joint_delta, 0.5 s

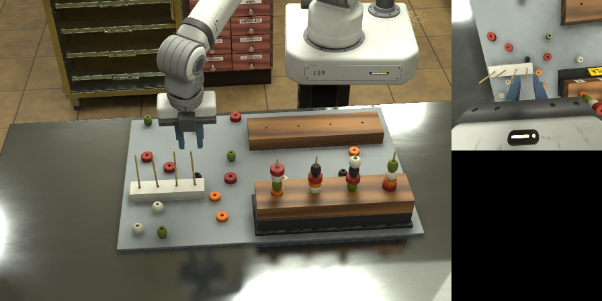R joints 29 46 64 -5 77 -32, 620 -328 1057, -15 -1 -99, -9 100 0, 26. Torso joints 554. Camera 1651 -162 1930, -75 -7 -65, -6 100 -4

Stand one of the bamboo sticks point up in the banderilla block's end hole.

R499550516496448509488
